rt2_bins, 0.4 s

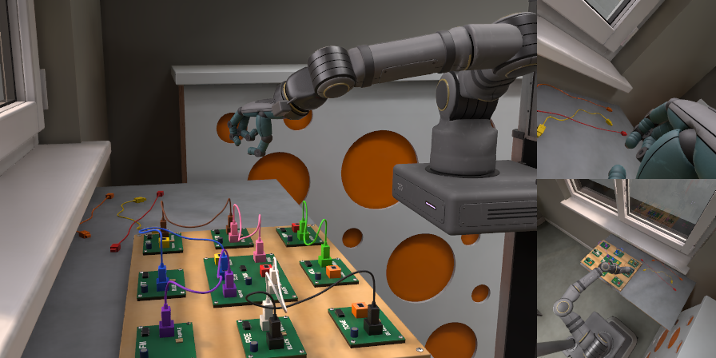R 537 139 956, 28 -23 -93, 56 -75 35, 12, tips 14 22 90, 14 57 92, 5 36 62. Base. Camera 660 1149 1133, -16 -96 -22, -99 16 -1

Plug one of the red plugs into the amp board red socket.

0 162 61 128 102 166 151 218 128 128 128 128 128 128 128 128 128 128 128 128
